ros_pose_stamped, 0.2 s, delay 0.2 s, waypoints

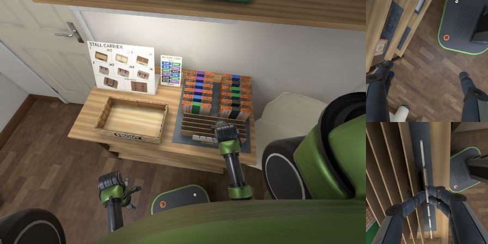R 358 -275 101, 0 0 -100, -91 41 0, 0, tips 0 -8 145, 12 7 146, -12 7 146. L 224 236 -13, 17 2 -98, -98 -10 -17, 126, tips 0 75 145, 12 -74 147, -12 -74 147. Base. Head -15 62. Camera 93 -17 904, 45 -12 -88, -26 -97 0
right_pose: {position: {x: 0.3577, y: -0.2745, z: 0.1013}, orientation: {x: 0.543, y: -0.839, z: 0.000, w: 0.001}}
right_gripper: {position: 0.0000}
right_thumb: {thumb_x: 0.0000, thumb_y: -0.0083, thumb_z: 0.1448}
right_index: {index_x: 0.0115, index_y: 0.0075, index_z: 0.1463}
right_middle: {middle_x: -0.0115, middle_y: 0.0075, middle_z: 0.1463}
left_pose: {position: {x: 0.2236, y: 0.2359, z: -0.0134}, orientation: {x: -0.739, y: 0.668, z: -0.058, w: 0.065}}
left_gripper: {position: 0.1261}
left_thumb: {thumb_x: 0.0000, thumb_y: 0.0752, thumb_z: 0.1454}
left_index: {index_x: 0.0115, index_y: -0.0741, index_z: 0.1465}
left_middle: {middle_x: -0.0115, middle_y: -0.0741, middle_z: 0.1465}
base: {forward: 0.0000, left: 0.0000, turn_left: 0.000}
head: {pan: -0.263, tilt: 1.085}

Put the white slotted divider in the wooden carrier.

right_pose: {position: {x: 0.3611, y: -0.2571, z: 0.1637}, orientation: {x: 0.515, y: -0.857, z: -0.002, w: 0.000}}
right_thumb: {thumb_x: 0.0000, thumb_y: -0.0003, thumb_z: 0.1416}
right_index: {index_x: 0.0115, index_y: 0.0019, index_z: 0.1438}
right_middle: {middle_x: -0.0115, middle_y: 0.0016, middle_z: 0.1434}
left_pose: {position: {x: 0.2235, y: 0.2360, z: -0.0125}, orientation: {x: -0.739, y: 0.668, z: -0.059, w: 0.067}}
base: {forward: 0.0002, left: -0.0004, turn_left: 0.001}
head: {pan: -0.260, tilt: 1.084}
